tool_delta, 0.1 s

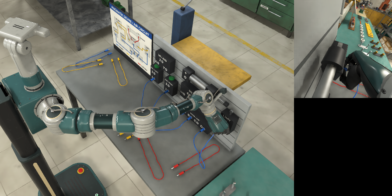R 364 1096 787, 26 94 23, 51 7 -86, 0, tips 15 37 105, 19 57 108, 6 45 63, -10 44 56, -22 42 51. Base. Camera 1277, 0 74 67, 100 0 0

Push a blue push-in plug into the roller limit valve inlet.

R507496501500500499500t506521485i505479484m500500500r500500500l500500500 B500500500
